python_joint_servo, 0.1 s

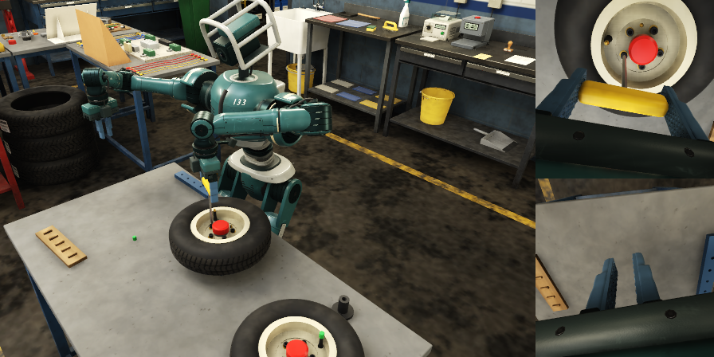R joints 93 64 -70 105 -82 111 135, 419 -322 243, 0 1 -100, -100 3 0, 20. L joints 128 46 -117 105 -65 87 24, 431 217 234, -2 1 -100, 46 89 0, 84. Torso joints 409. Base. Camera 1142 1002 922, -66 -53 -53, -63 78 1
right.servo_j([1.630, 1.119, -1.229, 1.841, -1.429, 1.934, 2.353])
right.gripper.move(0.020)
left.servo_j([2.230, 0.806, -2.040, 1.837, -1.126, 1.510, 0.426])
left.gripper.move(0.084)
torso.move(0.409)
base.move(0.000, 0.000, 0.000)

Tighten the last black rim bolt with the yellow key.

right.servo_j([1.629, 1.119, -1.230, 1.842, -1.430, 1.933, 2.353])
left.servo_j([2.272, 0.788, -2.094, 1.838, -1.101, 1.481, 0.921])
left.gripper.move(0.075)
